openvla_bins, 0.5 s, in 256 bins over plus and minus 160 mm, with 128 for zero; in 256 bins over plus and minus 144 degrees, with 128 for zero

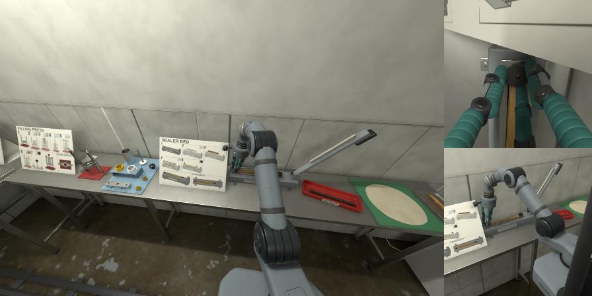R 85 128 933, -12 73 67, -62 -59 52, 28. Camera 775, 0 -78 -63

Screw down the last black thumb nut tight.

128 128 128 131 110 111 86
